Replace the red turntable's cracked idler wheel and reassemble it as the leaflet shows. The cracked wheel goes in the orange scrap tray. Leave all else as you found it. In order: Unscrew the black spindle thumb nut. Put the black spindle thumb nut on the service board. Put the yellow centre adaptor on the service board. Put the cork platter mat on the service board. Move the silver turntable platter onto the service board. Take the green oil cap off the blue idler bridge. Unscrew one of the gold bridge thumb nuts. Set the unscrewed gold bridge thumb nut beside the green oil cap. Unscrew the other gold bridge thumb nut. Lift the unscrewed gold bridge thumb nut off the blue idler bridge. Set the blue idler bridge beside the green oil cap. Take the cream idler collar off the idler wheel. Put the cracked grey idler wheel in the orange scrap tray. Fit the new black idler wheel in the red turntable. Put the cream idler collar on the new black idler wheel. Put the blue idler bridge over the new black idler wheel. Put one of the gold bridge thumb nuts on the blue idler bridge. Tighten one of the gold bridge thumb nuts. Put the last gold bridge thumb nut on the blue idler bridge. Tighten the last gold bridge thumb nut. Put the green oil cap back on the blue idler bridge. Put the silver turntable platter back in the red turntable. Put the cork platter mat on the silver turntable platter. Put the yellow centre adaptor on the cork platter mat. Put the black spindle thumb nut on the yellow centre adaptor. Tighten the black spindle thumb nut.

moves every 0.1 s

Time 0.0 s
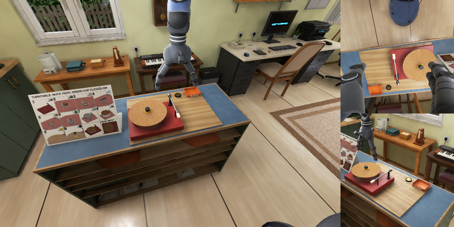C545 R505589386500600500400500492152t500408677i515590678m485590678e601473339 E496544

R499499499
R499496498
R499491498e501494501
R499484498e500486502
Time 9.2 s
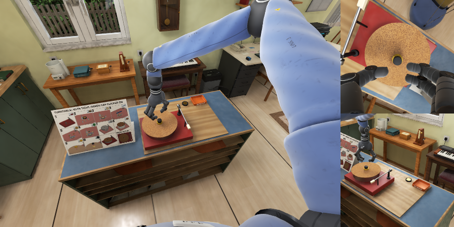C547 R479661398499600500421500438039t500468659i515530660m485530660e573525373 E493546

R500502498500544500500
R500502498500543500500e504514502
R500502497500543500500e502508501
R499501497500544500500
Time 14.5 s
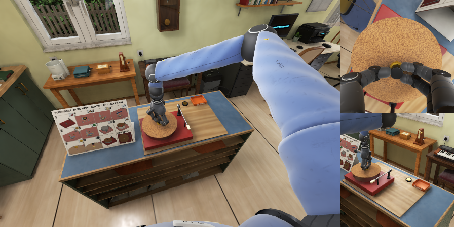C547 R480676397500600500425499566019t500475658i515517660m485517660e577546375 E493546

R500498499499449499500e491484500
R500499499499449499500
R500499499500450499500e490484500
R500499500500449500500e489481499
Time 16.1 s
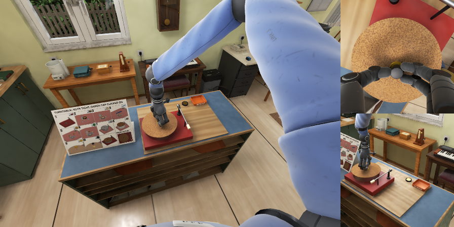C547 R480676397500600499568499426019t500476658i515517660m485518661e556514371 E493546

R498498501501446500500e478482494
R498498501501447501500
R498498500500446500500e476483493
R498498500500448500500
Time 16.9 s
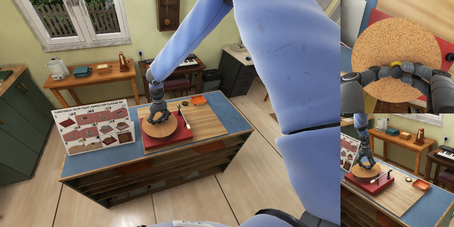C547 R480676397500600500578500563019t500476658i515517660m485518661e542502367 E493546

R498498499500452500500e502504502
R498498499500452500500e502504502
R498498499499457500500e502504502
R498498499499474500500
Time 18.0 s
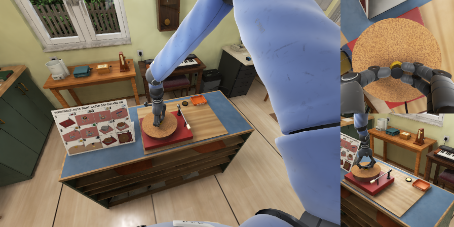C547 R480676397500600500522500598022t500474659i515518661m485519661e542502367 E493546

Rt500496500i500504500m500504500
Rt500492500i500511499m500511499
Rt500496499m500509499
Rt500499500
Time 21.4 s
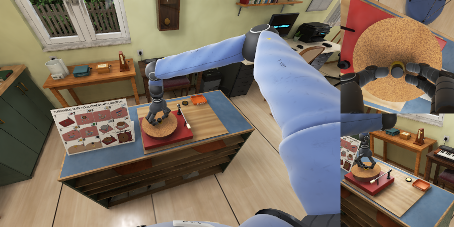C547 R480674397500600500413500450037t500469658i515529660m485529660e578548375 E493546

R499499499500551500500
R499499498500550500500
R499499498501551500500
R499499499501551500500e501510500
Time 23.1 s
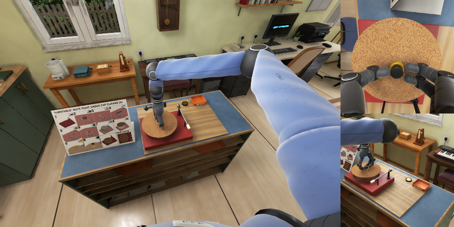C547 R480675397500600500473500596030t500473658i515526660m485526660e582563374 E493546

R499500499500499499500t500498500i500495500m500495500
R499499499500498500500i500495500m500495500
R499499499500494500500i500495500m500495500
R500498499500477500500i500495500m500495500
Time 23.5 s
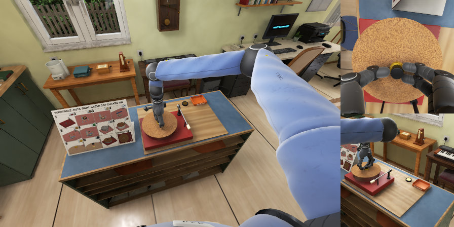C547 R480676397500600500471500596026t500472659i515521660m485521660e581562374 E493546

R499498499500460500500i500495500m500495500e497490501
R499499498500452500500i500495500m500495500
R499499498500451500500t500503500i500499500m500500499e496485502
R500499498500450500500t500505499i500498499m500499499
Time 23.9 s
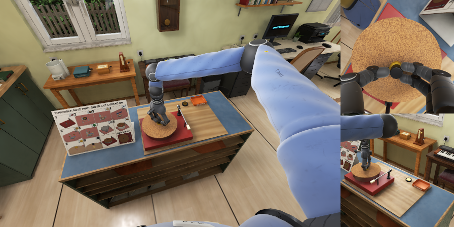C547 R480676397500600500419500558022t500472659i515517661m485516660e580556375 E493546

R500498498500449499500t500508498i500496498m500497498
R500498498500450499500t500508496i500493496m500494497
R499499499500449500500e495486500
R499499499500450500500t500508497i500491496m500492497
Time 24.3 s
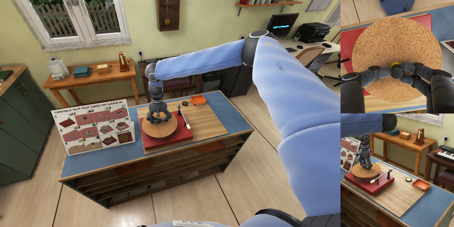C547 R480675397500600500401500488019t500475658i515518660m485517660e578549375 E493546

R500498499500450500500e493484501
R500498499500450499500
R500499499500451499500i500490495
R500499499500450499500e491486500
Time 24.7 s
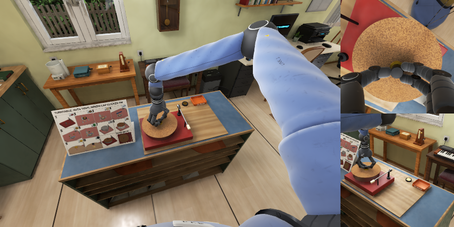C547 R480676397500600500434500424019t500475659i515518661m485517660e575543375 E493546

R500499500500450500500
R500499500500450500500e491483499
R500499500500449500500
R500499500500448499500
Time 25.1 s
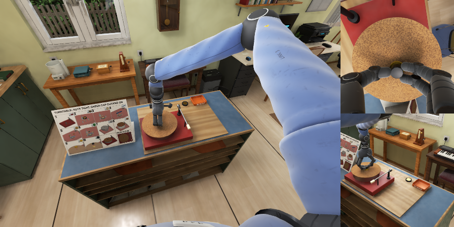C547 R480676397500600500502500400019t500476659i515518661m485517660e572535375 E493546

R499499500500448499500e487480498
R499499501500448500500
R499499501500447500500
R499499501501447500500e486482498
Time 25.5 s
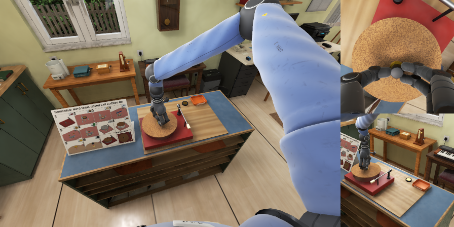C547 R480675397500600499571499430019t500476659i515518661m485517660e567526374 E493546

R499499501501448500500
R499499501500448500500e484480496
R498499501500448500500
R498499501500448500500
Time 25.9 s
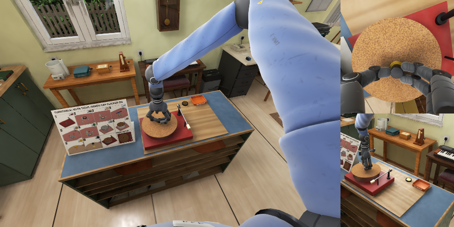C547 R480675397500600500600500499019t500476659i515518661m485517660e560517372 E493546

R498499500500448500500e482483496
R498499500500448500500
R498499500500448500500
R497498500500447500500e478483493
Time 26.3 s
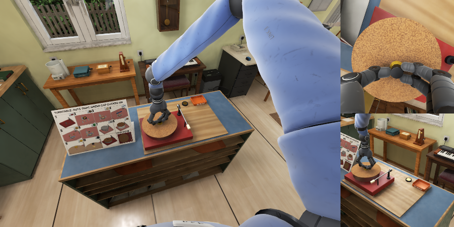C547 R480676397501600500574500568019t500475659i515518661m485517660e552510370 E493546

R498498500500446500500
R498498499500459500500
R498498499500480500500
hold
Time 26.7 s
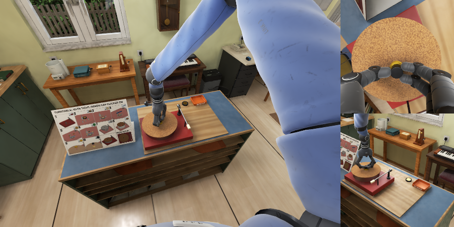C547 R481675397500600500526500597019t500475659i515517661m485516660e546504367 E493546

hold
Ri500491495
R498498499500501500500t500504499i500496498m500496499
R498498499500504500500t500499500i500501500m500501500e510510505
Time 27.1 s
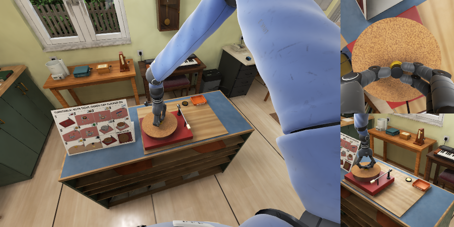C547 R480675397500600500526500597019t500475659i515517661m485517661e545504367 E493546

R498498499500513500500t500498500i500502500m500502500e525523510
R499499499500524501500t500497500i500503500m500503500e534532512
R500499499500537500500t500496500i500504500m500503500e530531510
R499499498500548500500t500492499i500511499m500511499
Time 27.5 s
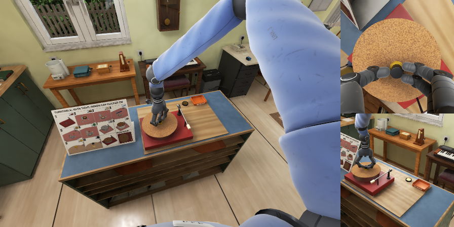C547 R480675397500600500556500583026t500472659i515520661m485520661e557513371 E493546

R498499498500552500500t500495500i500509499m500509499
R498499498500552500500t500499500
R499499499500552500500t500502500
R499499499501553500500e512521504
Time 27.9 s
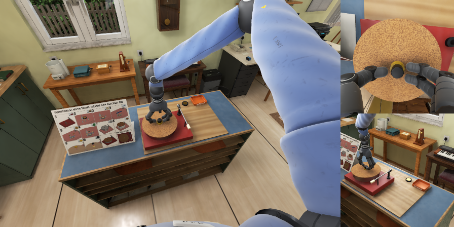C547 R480675397500600500595501530038t500468659i515529660m485528660e565523373 E493546

R500500499500553500500
R499499499500551500500t500501500
R499500499500551499500
R499499498500551499500e507521503
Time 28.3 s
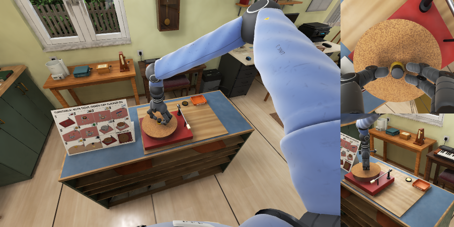C547 R480675397499600500590500456037t500469658i515529660m485529660e570532374 E493546

R499499498501550500500
R499499499501550500500
R499499498500550500500e508518501
R499499499500549500500
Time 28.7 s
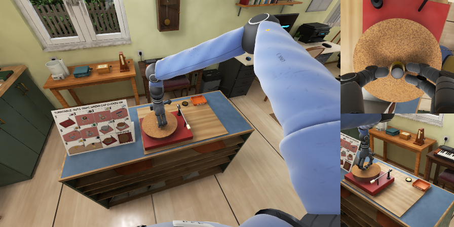C547 R480675397500600500527500404037t500470658i515529660m485529660e574540375 E493546

R499498499500546500500e501508500
R499499499500544500500
R498499499501545500500
R499499498500548500500e503517501
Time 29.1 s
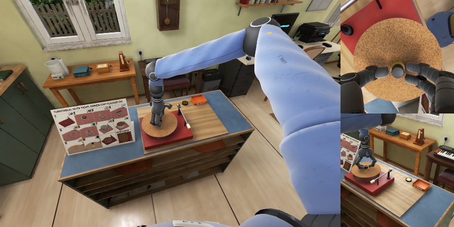C547 R480674397499600500461500408037t500470658i515529660m485529660e577543375 E493546

R500499499500549500500
R499499499500550500500
R499500498500550500500
R499499499500551500500
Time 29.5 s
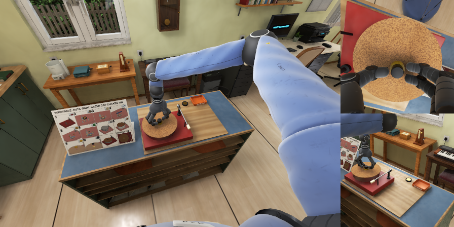C547 R480675397499600500410499457037t500470658i515529660m485529660e579551375 E493546

R499499499500551499500
R499499498500551499500
R498498499501550500500e501510500
R499499499501550500500
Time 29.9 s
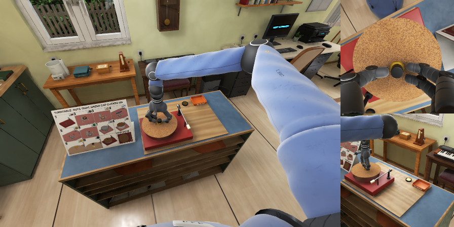C547 R480675397500600500405500530037t500470658i515529660m485529660e580558375 E493546

R499499499501550500500
R500499498500550500500e503514499
R500499498500550500500
R499499499501547500500
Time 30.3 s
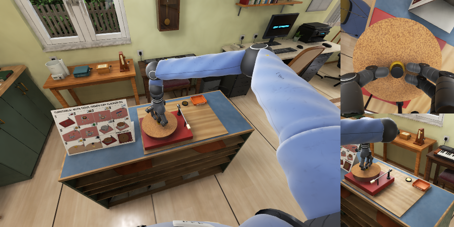C547 R480675397500600500449500586037t500470658i515529660m485529660e582562374 E493546

R499499499501530500500
R498499499500511500500
hold
hold
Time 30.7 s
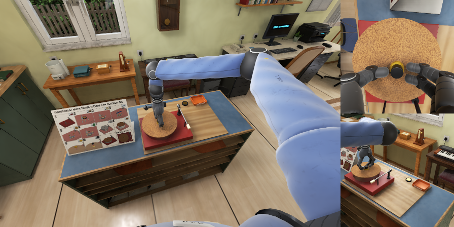C547 R480675397500600500475500597037t500470658i515529660m485529660e582565374 E493546

Rt500504500i500496500m500496500e498493501
R499500499t500505500i500495500m500495500
R499500499i500495500m500495500e497495501
Rt500503500i500495500m500495500
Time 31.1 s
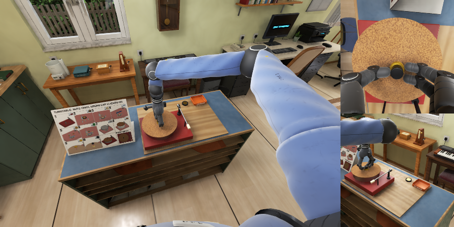C547 R480675397500600500474500597028t500474658i515525660m485524660e581563374 E493546

R499499499500498500500t500497500i500495500m500495500
R499499499500494500500i500495500m500495500
R499499499500477500500i500495500m500495500
R499498499500460500500i500495500m500495500e497491501
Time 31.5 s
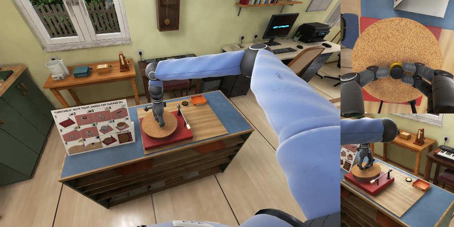C547 R480676397500600500467500594026t500471658i515520660m485519660e581562374 E493546

R499498499500451500500i500495500m500499500
R499498498500449500500t500503500i500499499m500499499e497485501
R500499498500449500500t500506499i500498498m500498498
R500498498500449500500t500509497i500496497m500495497
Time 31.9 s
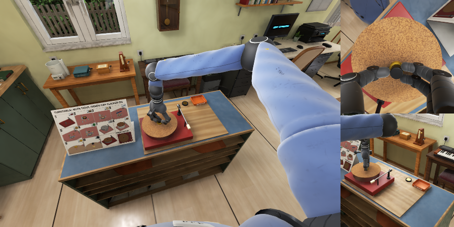C547 R480675397500600500409500542022t500473658i515518660m485517660e580555375 E493546

R500498498500450500500t500508497i500494497m500494498e495485501
R500498499500449500500m500494497
R499499499500449499500t500508497i500492497m500492497
R500499499500449499500i500491496e493486500
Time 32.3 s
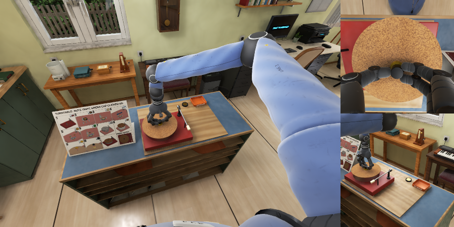C547 R480678397500600500405500469020t500475658i515518660m485517660e578551375 E493546

R500498499500450500500
R500499499500450500500e494484500
R500499500500450499500
R500499500500450499500
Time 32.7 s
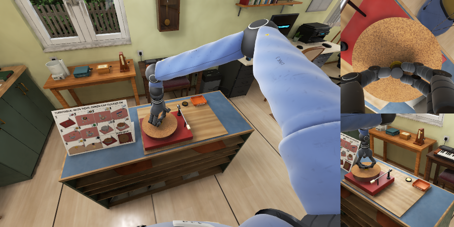C547 R480677397500600500451500413020t500475658i515518661m485517660e575543375 E493546

R500499500500449500500e491484499
R500499500500449500500
R500499500501449500500
R500499500501450500500e489482498
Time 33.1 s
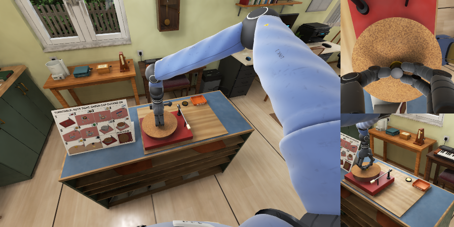C547 R480676397500600500523500403020t500475658i515518661m485517660e572534375 E493546

R500499500500449499500
R499498501500449499500
R499499501500450500500
R499499501501449500500e487483498
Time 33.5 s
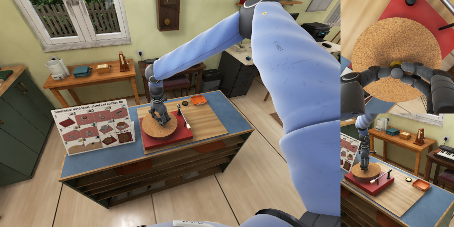C547 R480675397500600499583499444019t500475658i515518661m485517660e566526374 E493546

R499499500500449500500
R499498500500448500500e484480496
R498498500500448500500
R498498500500447500500
